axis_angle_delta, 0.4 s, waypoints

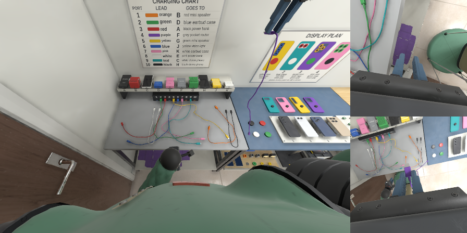R 488 -365 1411, 17 -3 -98, -16 -99 0, 15. L 335 -61 845, 28 -18 -94, -95 10 -30, 21. Base. Head -9 54. Camera 127 -18 1550, 57 -9 -81, -16 -99 0

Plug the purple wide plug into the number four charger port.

right position: 0.0 0.0 0.0; rotation: -0.32 -0.10 0.94 0.5; gripper: 0.0
left position: 0.0 0.0 0.0
base: 0.0 0.0 0.0
head: 0.8 -0.2
